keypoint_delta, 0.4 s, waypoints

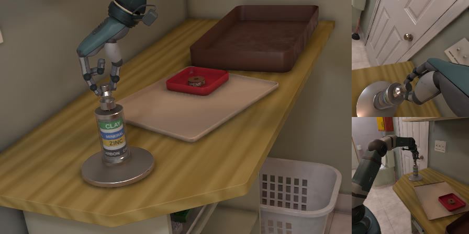R -181 375 985, 0 100 0, -99 0 -13, 6, tips 8 31 124, 23 58 126, 7 44 70. Base. Camera 565, -4 42 91, 100 10 0

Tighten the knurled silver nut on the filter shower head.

R500500500495500500506500501t512512496i495488496m500500500 B500500500
